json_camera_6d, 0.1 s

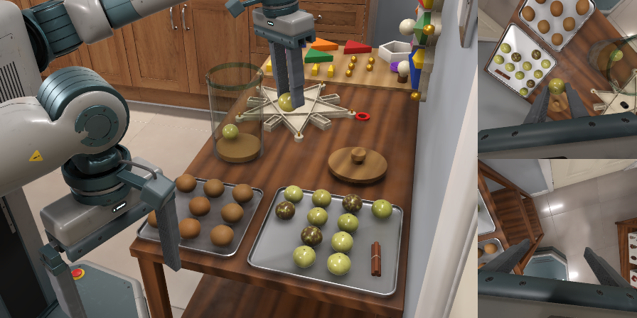R -137 167 601, 5 83 56, -67 44 -60, 128. L 100 -120 921, 16 84 52, -49 -39 78, 37. Base. Camera 636, -5 -82 -56
{"right": {"position": [-0.137, 0.167, 0.601], "rotation": [0.742, 0.349, -0.573, -0.669, 0.444, -0.595], "gripper": 0.128}, "left": {"position": [0.100, -0.120, 0.921], "rotation": [-0.855, 0.382, -0.351, -0.494, -0.393, 0.776], "gripper": 0.037}, "base": [0.000, 0.000, 0.000]}

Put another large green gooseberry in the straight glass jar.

{"right": {"position": [-0.136, 0.167, 0.601], "rotation": [0.742, 0.348, -0.574, -0.669, 0.444, -0.596], "gripper": 0.128}, "left": {"position": [0.054, -0.171, 0.947], "rotation": [-0.838, 0.372, -0.400, -0.536, -0.414, 0.736], "gripper": 0.035}, "base": [0.000, 0.000, 0.000]}
